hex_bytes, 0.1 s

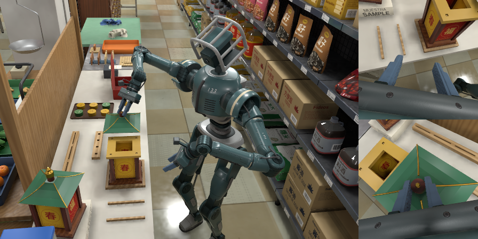R -261 871 1375, -38 75 -54, -82 0 58, 25. L -12 925 1052, -68 71 21, 30 0 96, 58. Base. Camera 1154, 2 55 84, 100 -4 0

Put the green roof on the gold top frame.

8A87228877FF7FF7F5DCC8008008008008008007A0800800800
